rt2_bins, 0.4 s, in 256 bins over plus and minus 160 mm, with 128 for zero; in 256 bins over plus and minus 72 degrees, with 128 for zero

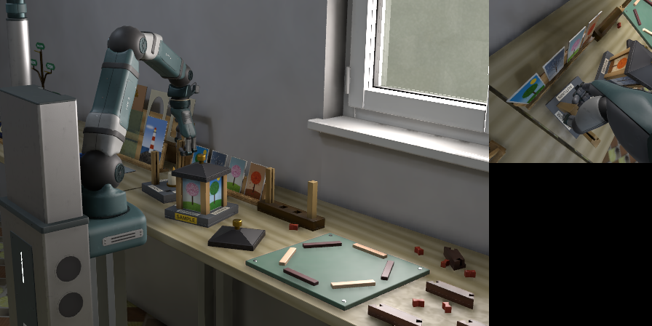R 489 303 137, -3 59 -81, 1 -81 -59, 12, tips 17 46 120, 23 72 98, 5 74 103. Base. Camera -761 -1630 710, 60 76 -26, 79 -62 1

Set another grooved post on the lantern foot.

0 127 129 122 127 129 128 255 128 128 128 128 128 128 128 128 128 128 128 128
